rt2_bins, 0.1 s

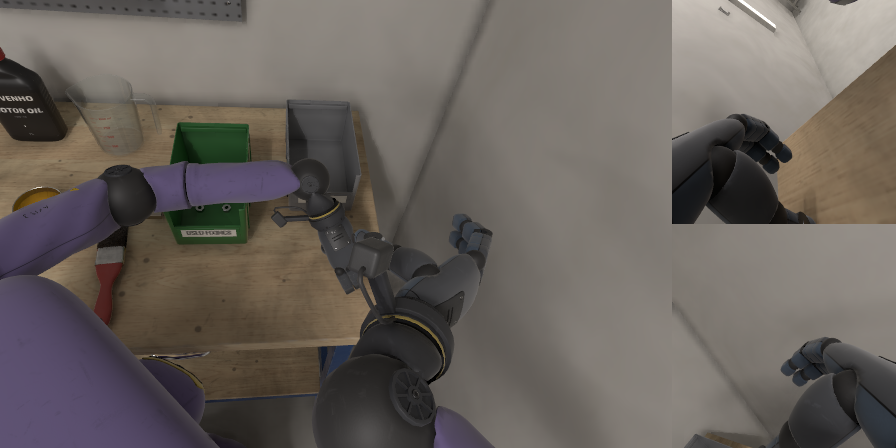R 456 -113 1338, 54 70 -47, 77 -63 -5, 83, tips 17 -11 104, 26 92 107, 7 92 107. L 572 8 959, 26 -17 -95, 41 91 -5, 53, tips 17 -6 106, 26 -74 107, 7 -74 107. Camera 210 -172 1669, 50 30 -81, 64 -76 11

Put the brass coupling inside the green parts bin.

0 128 128 128 128 128 128 0 128 128 128 128 128 128 128 128 128 130 128 128 129 133 152 92 128 128 128 128 128 128 128 128 128
